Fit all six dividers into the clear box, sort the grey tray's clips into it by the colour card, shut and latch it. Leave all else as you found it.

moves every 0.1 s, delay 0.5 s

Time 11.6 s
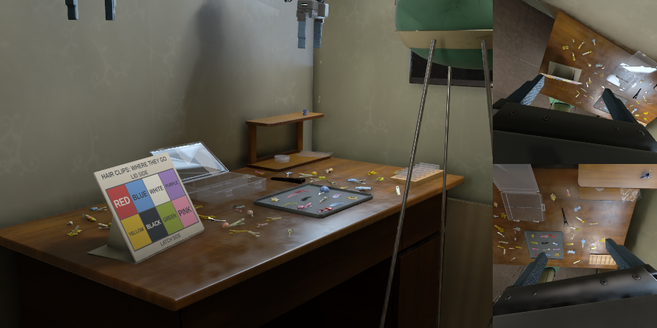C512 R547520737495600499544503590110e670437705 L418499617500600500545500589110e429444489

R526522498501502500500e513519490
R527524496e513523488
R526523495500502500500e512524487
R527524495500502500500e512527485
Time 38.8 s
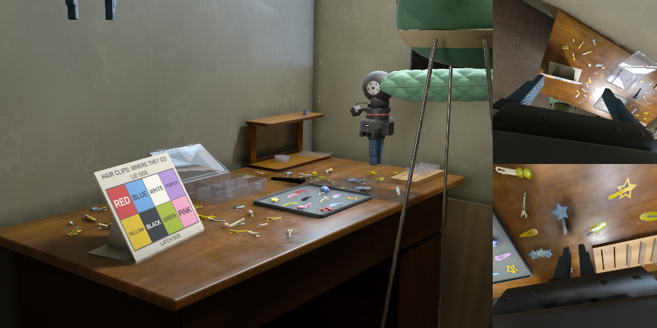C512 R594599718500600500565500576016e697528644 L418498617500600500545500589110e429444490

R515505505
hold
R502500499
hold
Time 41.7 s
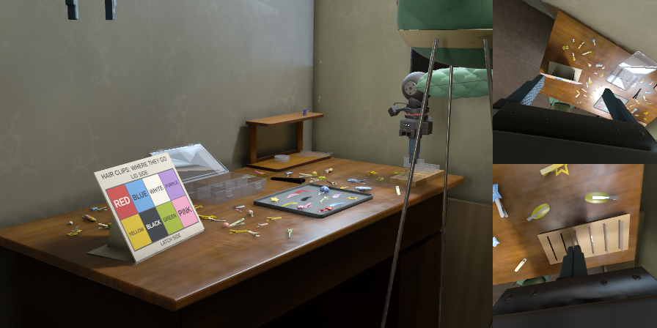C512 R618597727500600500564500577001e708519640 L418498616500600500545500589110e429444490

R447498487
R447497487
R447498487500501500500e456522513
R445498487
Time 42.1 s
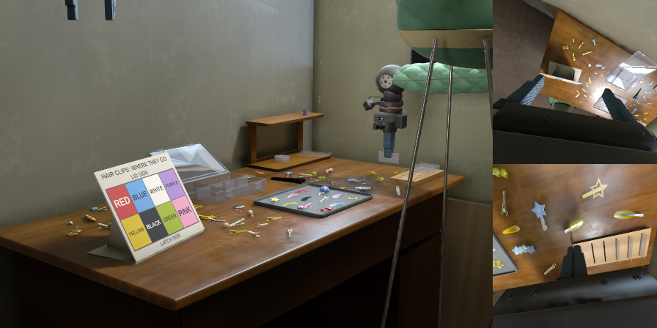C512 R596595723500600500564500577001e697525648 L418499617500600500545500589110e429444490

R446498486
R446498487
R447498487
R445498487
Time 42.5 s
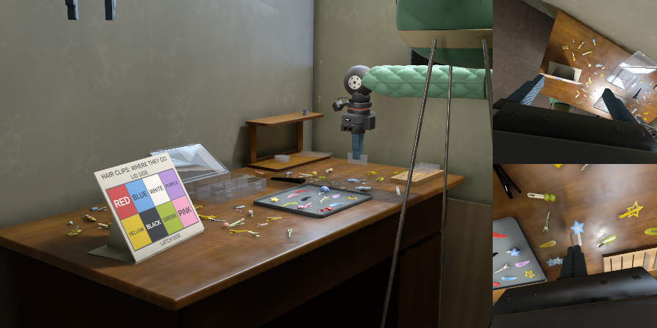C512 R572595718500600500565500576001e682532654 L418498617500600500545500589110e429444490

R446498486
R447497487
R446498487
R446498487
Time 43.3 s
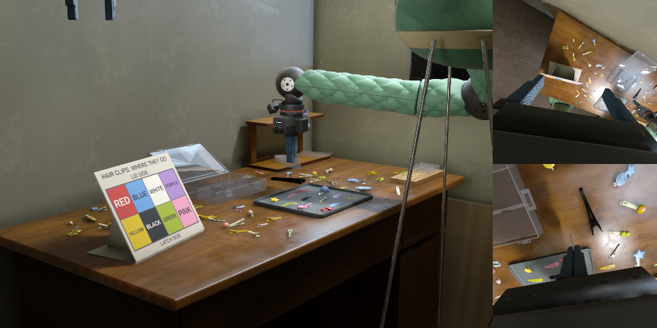C512 R525595707501600500565500576001e643545659 L418499617500600500545500589110e429444490

R448497488
R455498489
R463499490
R476502493
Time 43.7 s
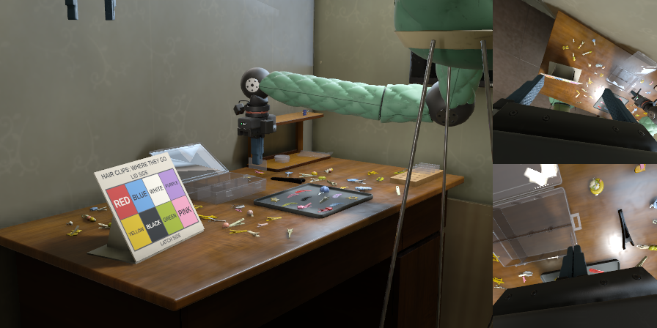C512 R502596702501600500565500576001e621548658 L418499617500600500545500589110e429444490

R486505496
R496505498
hold
R501498499
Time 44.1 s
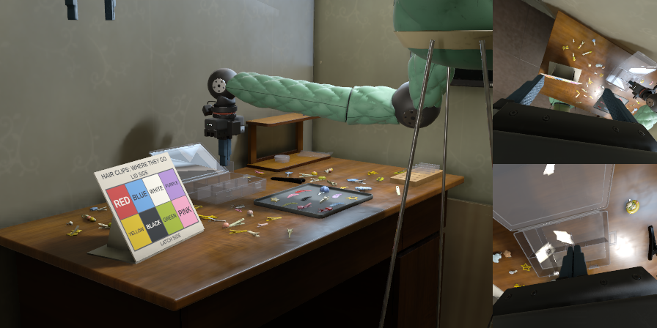C512 R482596698500600500566500575001e602548656 L418499617500600500545500589110e429444490

hold
R500499499
R501503498
R501507497
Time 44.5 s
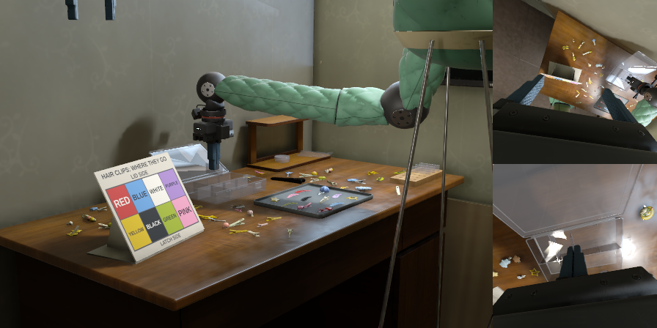C512 R478598697500600500566500575001e598548655 L418498617500600500545500589110e429444490

R501507497
R500504499501500500500
R500501500
R500500500
hold
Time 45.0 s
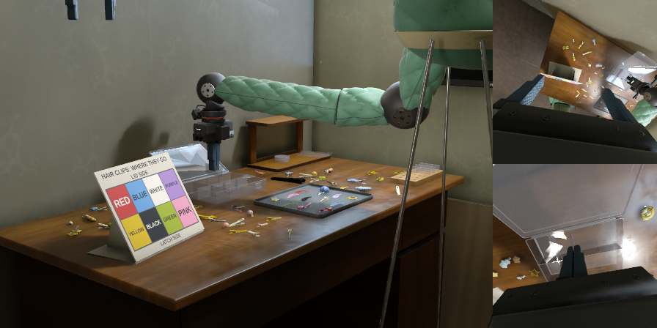C512 R478599697500600500566500575001e598549655 L418499616500600500545500589110e429444489

R501499499
R502498500
hold
R501498499
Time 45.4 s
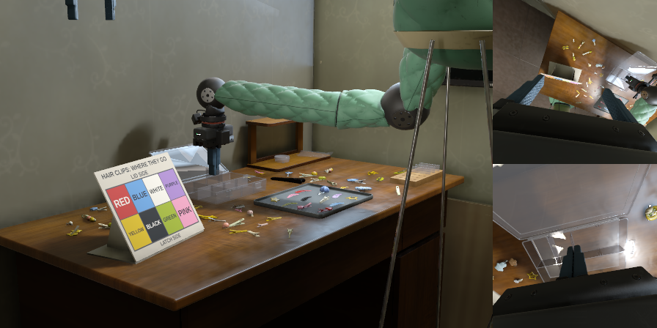C512 R478601697500600501566500575001e598549654 L418498617500600500545500589110e429444490

R500499498
hold
R500499498
R500499499
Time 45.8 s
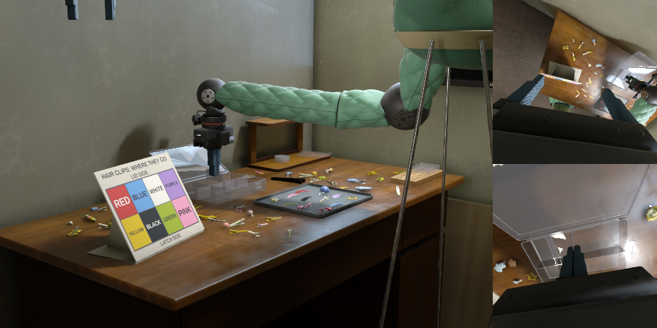C512 R478602697500600501566500575001e599549654 L418498617500600500545500589110e429444490

hold
hold
hold
R501504499
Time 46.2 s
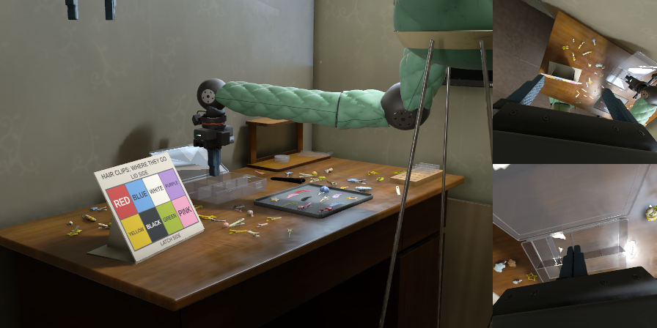C512 R478602697500600501566500575001e598549654 L418498617500600500545500589110e429444490

R501509499
R501511499
R500511499
R500508498
R500503498500500500515
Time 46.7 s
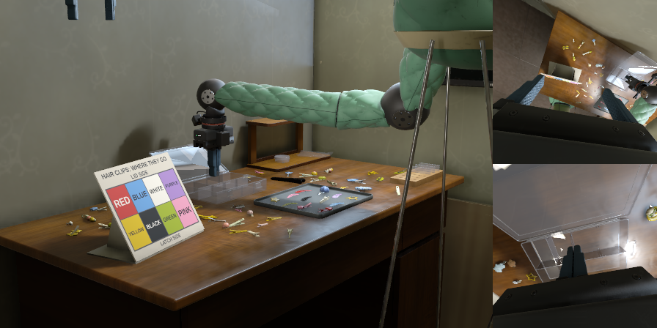C512 R478602697500600500566500575001e598549654 L418498617500600500545500589110e429444490

hold
R501499499
hold
hold
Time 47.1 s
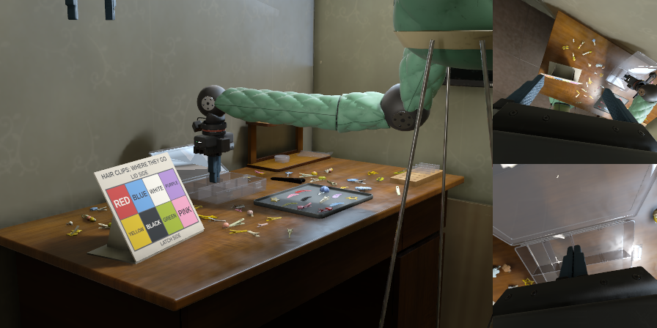C512 R478608697500600500566500575001e598550653 L418499617500600500545500589110e429444490

hold
R500487499
R503476499
R517473503
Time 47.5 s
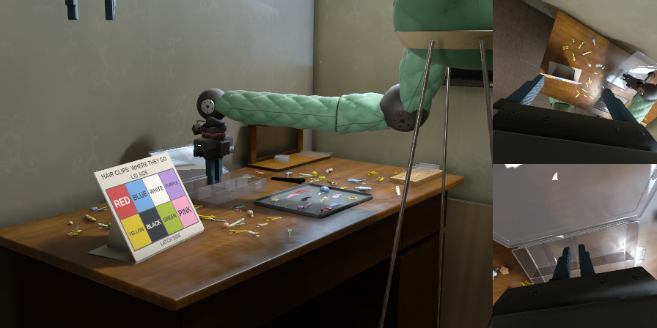C512 R478609697500600500566500575016e598550653 L418498617500600500545500589110e429444490

R533478507
R546486511
R552494511
R556499512
R557499513
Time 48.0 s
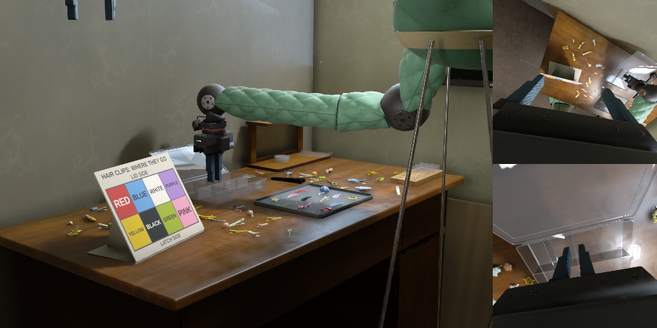C512 R479603697500600500566500575016e601549655 L418499617500600500545500589110e429444490

R554499513
R554499512
R555499512
R554499513
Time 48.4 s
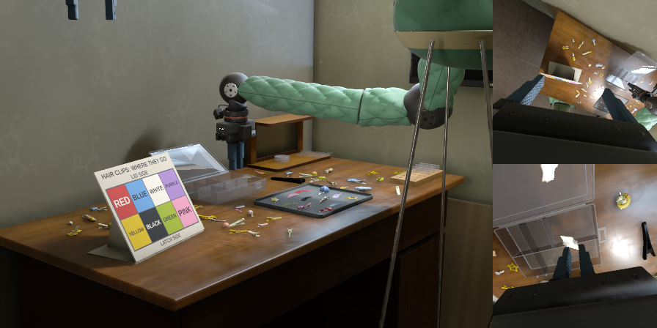C512 R496598701500600500566500575016e615549657 L418498617500600500545500589110e429444490

R556499513
R556499513500499500500
R555499513e537487497
R555499513
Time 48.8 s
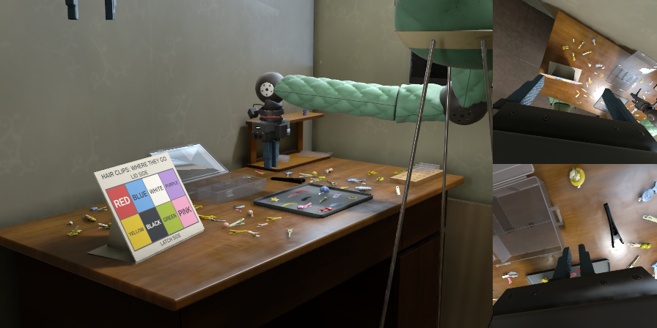C512 R522599708500600500566500575016e643545659 L418498617500600500545500589110e429444489

R555499512
R554499512
R556499512
R555498512
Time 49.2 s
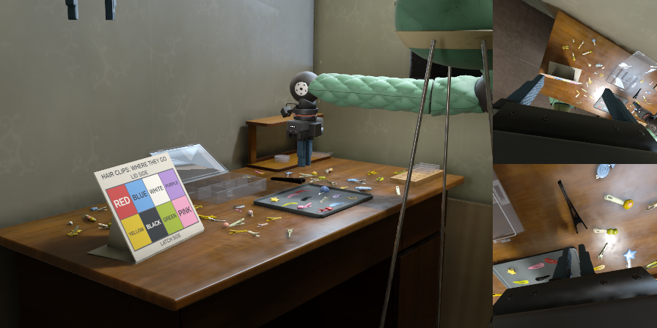C512 R546599714499600500565500576016e663539658 L418498617500600500545500589110e429444489

R556498513
R556498513
R554499512
R556499513
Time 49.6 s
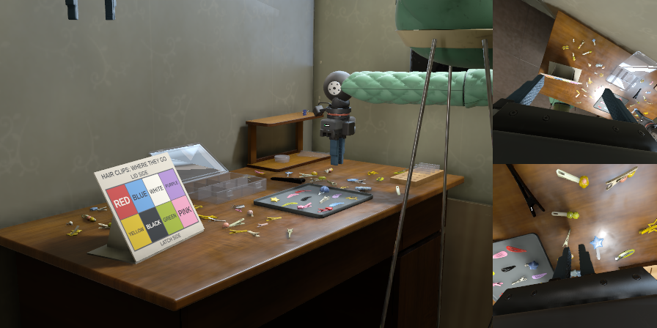C512 R570599720499600500565500576016e681531655 L418498617500600500545500589110e429444489

R555499512e521488490
R556499512e520489489
R550499511
R540499509
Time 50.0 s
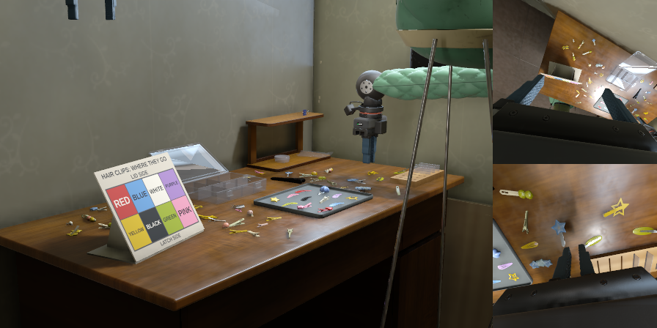C512 R594599726499600500565500576016e697523650 L418498617500600500545500589110e429444489

R528502506
R517506503
R507504501
hold
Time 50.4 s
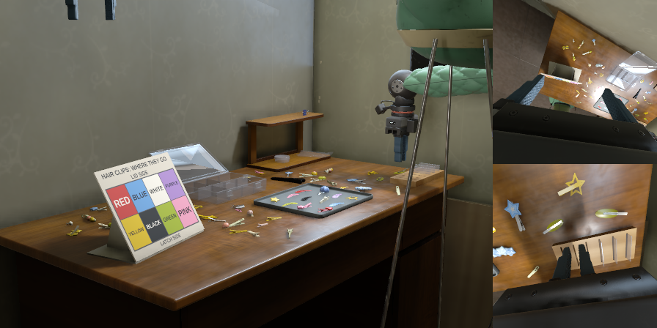C512 R615599731499600500565500576016e705519645 L418498617500600500545500589110e429444490

hold
hold
R501502498
R501507499500499500500
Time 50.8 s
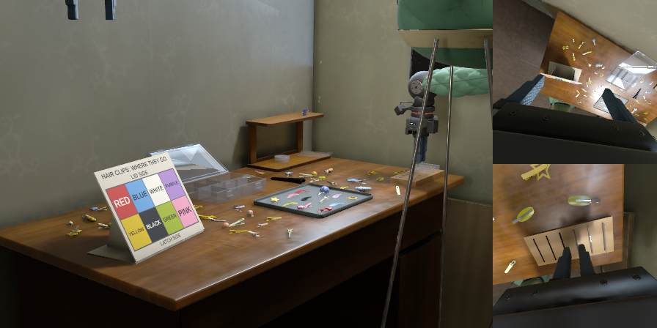C512 R628601734499600500565500576016e710516642 L418498617500600500545500589110e429444490

R500510499
R499510499
R500509498
R501506499
